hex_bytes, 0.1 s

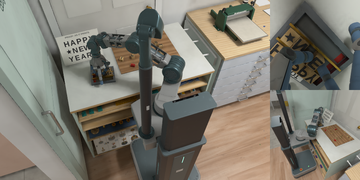R -297 1169 1084, 1 100 -7, -99 0 -17, 18, tips 0 -18 156, 98 0 155, 0 19 157, -98 0 156. Base. Camera 1206, -4 78 62, 100 5 0

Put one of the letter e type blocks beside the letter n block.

80A7FB81C7F67C2804FB1800800800800800800800800800800800800800800800
